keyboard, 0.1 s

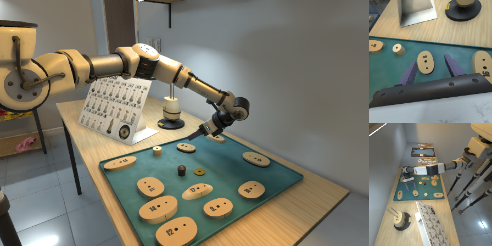R 53 371 798, -64 64 42, 55 0 84, 69. Base. Camera 447, 1 37 93, 100 -2 0

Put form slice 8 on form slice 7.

> d1 f3 s7
